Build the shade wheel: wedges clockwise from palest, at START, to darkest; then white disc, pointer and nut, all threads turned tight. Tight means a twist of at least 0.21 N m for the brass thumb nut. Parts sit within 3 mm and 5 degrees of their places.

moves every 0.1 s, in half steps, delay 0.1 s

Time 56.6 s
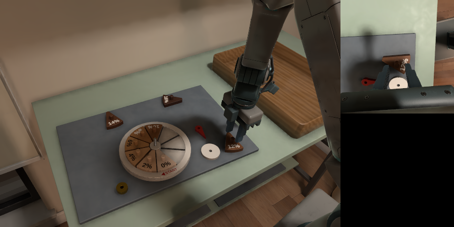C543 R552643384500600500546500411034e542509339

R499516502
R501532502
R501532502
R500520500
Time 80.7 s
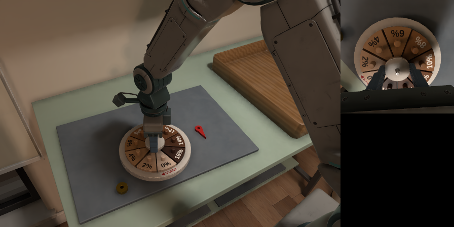C543 R494645377500600500499500600051e532516340

R500510500500500500515
hold
hold
hold
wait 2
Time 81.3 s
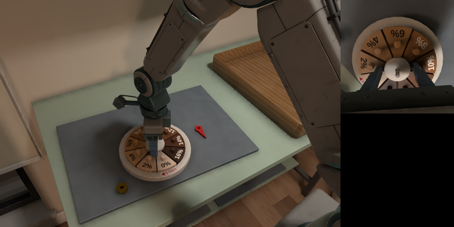C543 R494647377500600500499500600066e531517341

R500476500
R505454503500504500476e515472475
R534456519500528500500
R564476540500556500500
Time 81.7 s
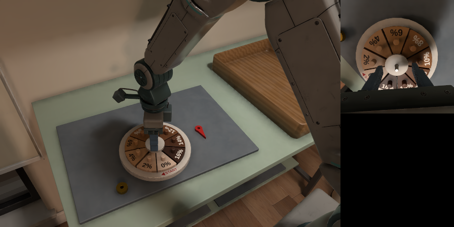C543 R496640378500600500507500600042e534513338

R588494558500580500500
R601502564500594500500
R603512564500598500500
R598520561500594500500
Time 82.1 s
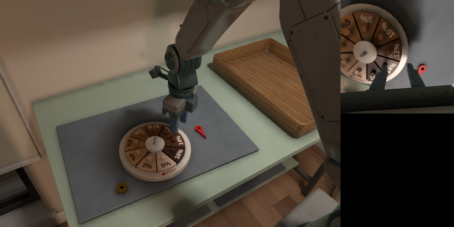C543 R517640392500600500567500574042e539512342

R575524546500572500500
R546522529501544498500
R521514514501520498500
R505506503500506500500
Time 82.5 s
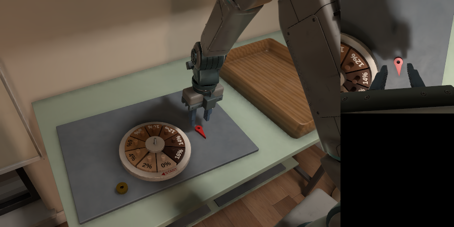C543 R528644399500600500590500544042e541516347

hold
hold
R498522499
R500544500
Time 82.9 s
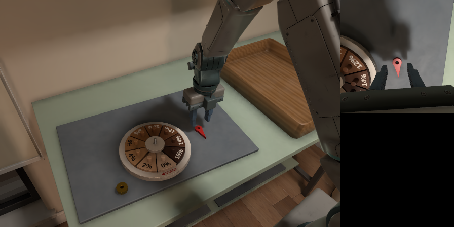C543 R528646399500600500590500544042e540517348

R499544502
R500528500
R501514498
hold
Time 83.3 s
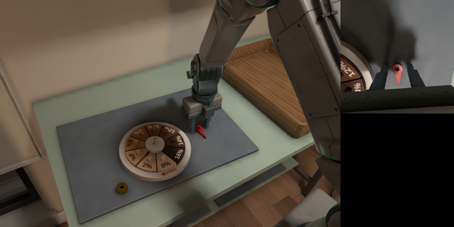C543 R528653399500600500590500544042e539521352

hold
R500498500500500500470
hold
hold
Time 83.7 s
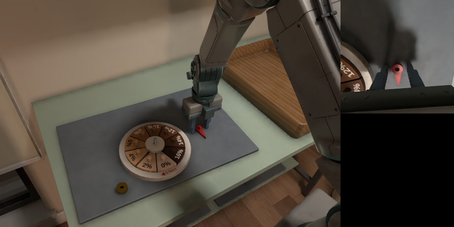C543 R528653399500600500590500544023e539521352

hold
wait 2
R500478500
R497458497
R472456482
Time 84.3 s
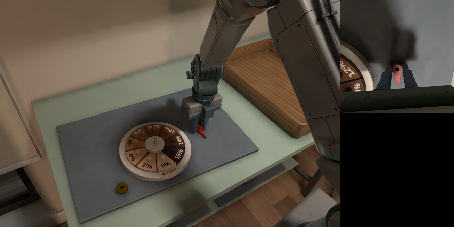C543 R528650399500600500590500544023e540518349

R443464464
R420466450
R410464441
R407466438
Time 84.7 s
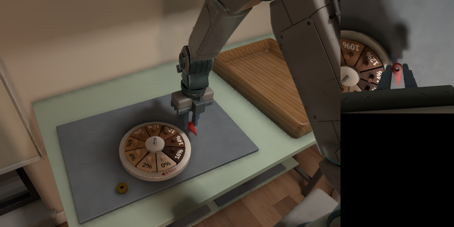C543 R515642391500600500590500544023e534513338

R408470441
R420480450
R438492461
R466506479
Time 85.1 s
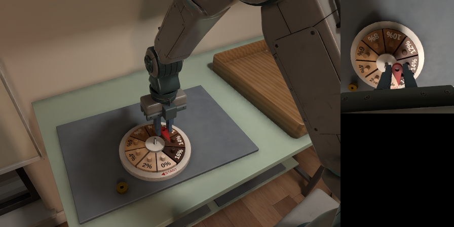C543 R497636379500600500590500544023e527512329

R491512494
R502510501
hold
hold
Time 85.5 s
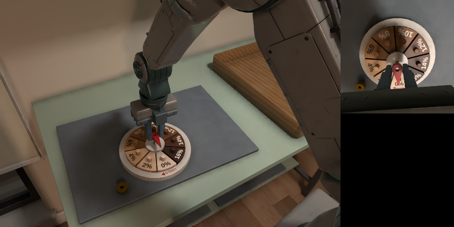C543 R494638377500600500590500544023e526513329

R498500499
hold
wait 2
R502504501
R502508501
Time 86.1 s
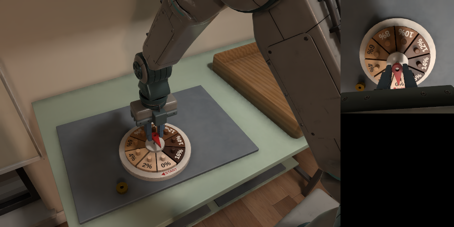C543 R494638377500600500590500544023e526513329

R500510500500498500500
R500510500
R500510500
R500510500
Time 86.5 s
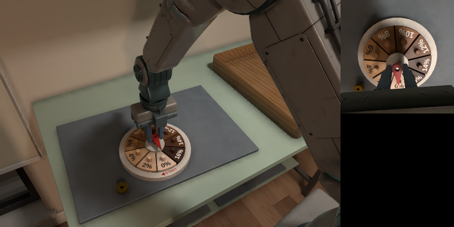C543 R494641377500600500590500544023e525514330

R500510500
R500510500
R500510500
R500512500
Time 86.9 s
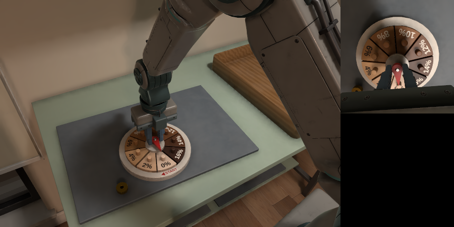C543 R494643377500600500590500544023e524515331

R500512500
R500508500500500500513
hold
hold
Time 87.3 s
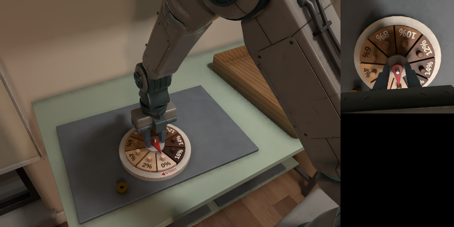C543 R494645377500600500590500544036e523516332

hold
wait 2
R500474500
R497454495500496500510e511474472
R485460471500472500500
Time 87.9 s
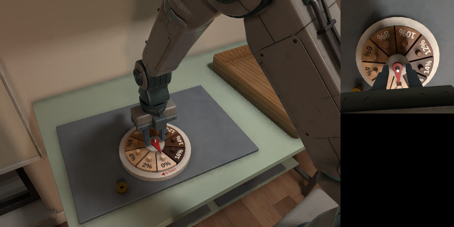C543 R494639377500600500589500545040e525513329

R465482443500444500500
R452498423500424500500
R447508412500410500500
R443514409500404500500
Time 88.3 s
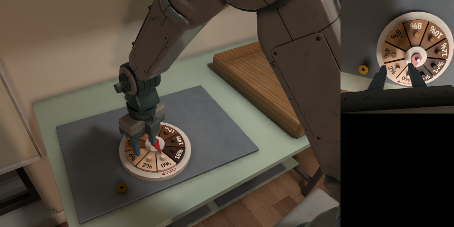C543 R485638361500600500554500584046e525510324

R445518411500408500500
R456520424500424500500
R466520441500442500500
R481520468500468500500
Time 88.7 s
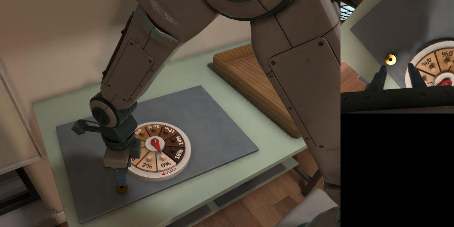C543 R475642345500600500498500600046e521512321

R494516492
R501508502
hold
hold
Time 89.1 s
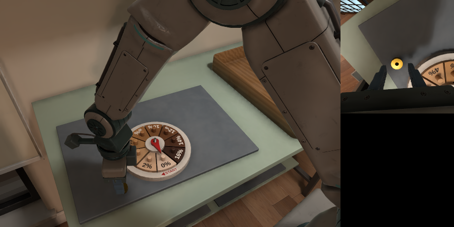C543 R474644344500600500494500600046e520513321

R501500498
R500504500
R500520500
R500538500
R498538499
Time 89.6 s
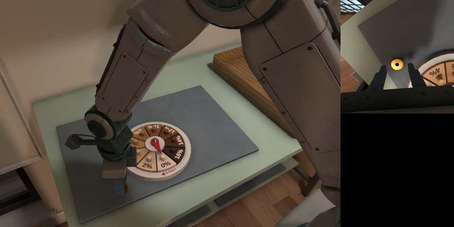C543 R475647344500600500494500600046e517516322

R500526500
R500512500
hold
hold
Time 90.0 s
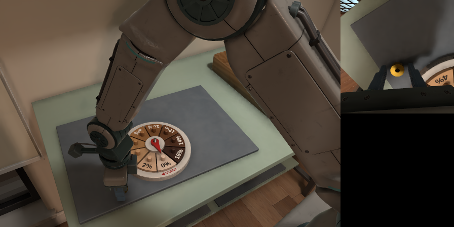C543 R474652344500600500494500600046e515518323

R500498500500500500471
hold
hold
hold
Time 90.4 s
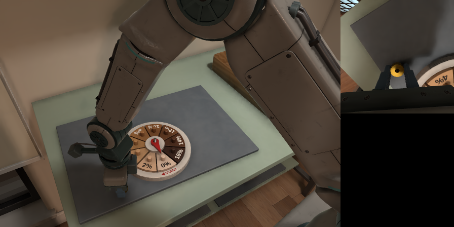C543 R474652344500600500494500600027e515518323

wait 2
R502478501
R503458503500496500500
R513458520500474500500
R526470542498448499500
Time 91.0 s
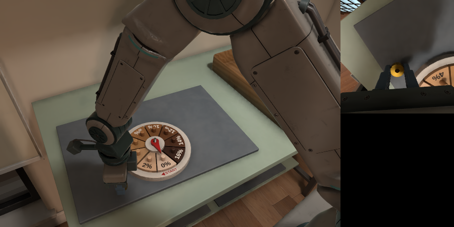C543 R475646344500600501490499600027e520514323

R536474561498428499500
R542470569500416500500
R543470571500412500500
R541472571500410500500
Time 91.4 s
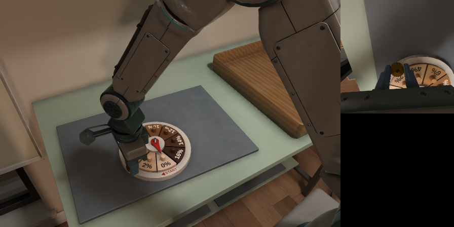C543 R483640357500600500439500579027e532512335

R543476571500410500500e559498544
R542478569500412500500e555502541
R536488559500426500500e546506539
R529498547500446500500
